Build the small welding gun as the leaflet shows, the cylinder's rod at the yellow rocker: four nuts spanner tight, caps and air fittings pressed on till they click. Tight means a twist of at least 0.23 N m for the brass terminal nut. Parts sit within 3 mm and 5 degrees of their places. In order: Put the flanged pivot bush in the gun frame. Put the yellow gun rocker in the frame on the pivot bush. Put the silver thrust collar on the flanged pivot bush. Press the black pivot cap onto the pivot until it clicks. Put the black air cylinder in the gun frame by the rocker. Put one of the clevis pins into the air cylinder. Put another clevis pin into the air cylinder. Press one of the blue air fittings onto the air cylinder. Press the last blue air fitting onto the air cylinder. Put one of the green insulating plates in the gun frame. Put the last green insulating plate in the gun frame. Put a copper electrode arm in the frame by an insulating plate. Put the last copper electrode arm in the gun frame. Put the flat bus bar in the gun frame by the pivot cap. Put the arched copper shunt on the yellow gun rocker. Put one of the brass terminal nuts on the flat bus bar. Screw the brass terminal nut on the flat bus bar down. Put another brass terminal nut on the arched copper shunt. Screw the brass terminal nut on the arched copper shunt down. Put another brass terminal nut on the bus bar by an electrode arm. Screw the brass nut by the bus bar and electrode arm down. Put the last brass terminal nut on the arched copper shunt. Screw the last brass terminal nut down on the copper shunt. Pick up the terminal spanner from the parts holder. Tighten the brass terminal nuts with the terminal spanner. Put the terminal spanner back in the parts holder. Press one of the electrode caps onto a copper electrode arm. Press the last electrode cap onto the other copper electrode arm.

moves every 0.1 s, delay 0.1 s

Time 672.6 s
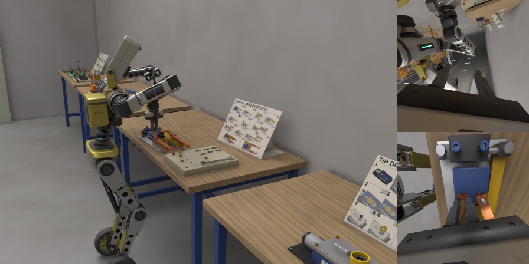C517 R430678837500600500586500551016e462589783 L427600881521506402589457516056e345608928

R500500500500551500500
R500500500500551500500
R500500500500551500500
R500500500500551500500e490486504
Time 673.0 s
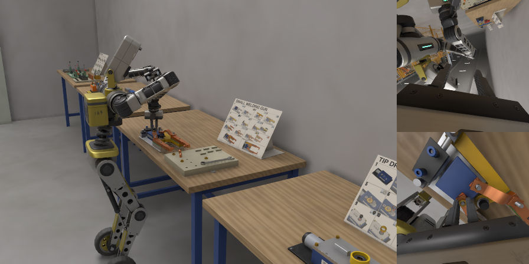C517 R430678837500600500597500475016e460585784 L427600881521506402589457516056e345608928

R500500500500551500500
R500500500500552500500
R500500500499552500500
R500500500499551500500
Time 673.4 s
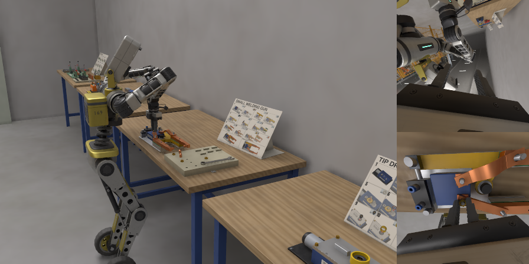C517 R430678837500600500550500414016e455579786 L427600881521506402589457516056e345608928

R500500500500551500500
R500500500500551499500
R500500500500551499500
R500500500500551500500
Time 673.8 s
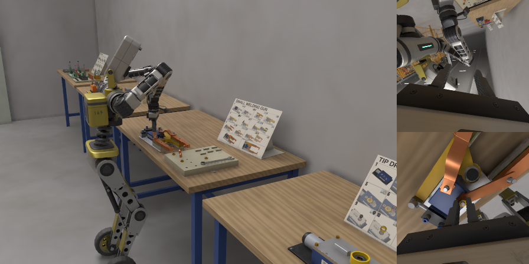C517 R430678837500600500475500403016e448573789 L427600881521506402589457516056e345608928

R500500500500551500500
R500499500500548500500
R501499500500530500500
hold
